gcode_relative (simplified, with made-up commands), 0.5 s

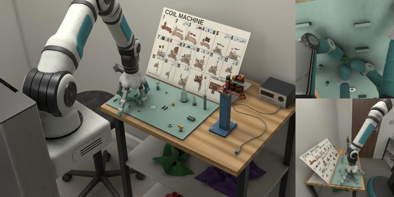R 571 267 -1, 0 -1 -100, 57 -82 1, 22, tips 0 -19 132, 111 -36 131, 11 15 132, -11 15 132, -112 -37 130. Base. Camera -444 -944 1162, 54 60 -59, 71 -70 -6

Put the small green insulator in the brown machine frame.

G91 G1 X0.5 Y0.1 Z-0.2 A0.0 B0.0 C0.0 S11.7
M100 (thumb) 0.0 5.5 0.7
M100 (index) -0.7 0.4 1.0
M100 (middle) -2.6 -3.4 -0.3
M100 (ring) 2.2 -5.0 0.7
